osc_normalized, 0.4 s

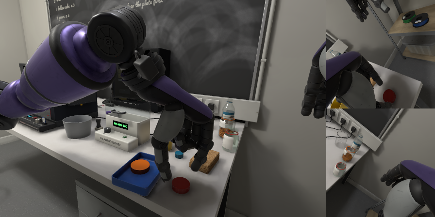R 806 -434 942, 0 0 -100, 100 0 0, 168, tips 26 -18 216, 37 182 218, 7 183 219, -22 184 213, -49 181 180. L 619 -150 802, -1 2 -100, -86 51 2, 38, tips 26 -37 218, 26 -127 219, 11 -76 129, -17 -71 115, -37 -69 103. Camera 270 -289 1045, 84 48 -24, 51 -86 4

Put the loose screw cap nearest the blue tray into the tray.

[0.000, 0.000, 0.000, 0.000, 0.000, 0.000, -1.00, 0.000, 0.000, 0.000, 0.000, 0.000, 0.000, 0.000, 0.000, 0.000, 0.000, 0.000, 0.000, 0.000, 0.000, 0.000, -0.002, -0.003, -0.003, 0.000, 0.000, 0.000, 0.54, 0.000, 0.000, 0.000, 0.000, 0.000, 0.000, 0.000, 0.000, 0.000, 0.000, 0.000, 0.000, 0.003, 0.003, 0.007]
